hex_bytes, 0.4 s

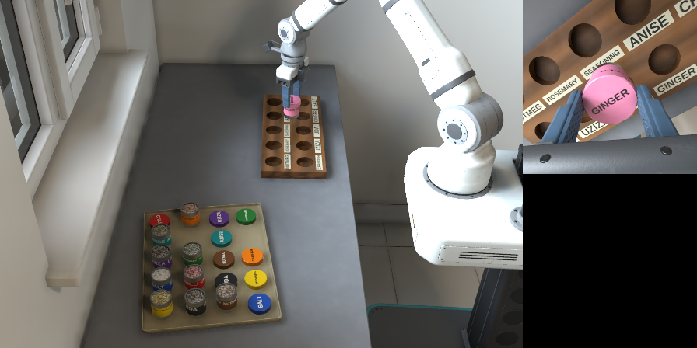R 92 1063 1721, 0 100 0, 52 0 86, 52. Base. Camera 1196, 0 62 79, 100 0 0

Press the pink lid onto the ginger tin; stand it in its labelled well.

81BB4585680E8028329EE800800800
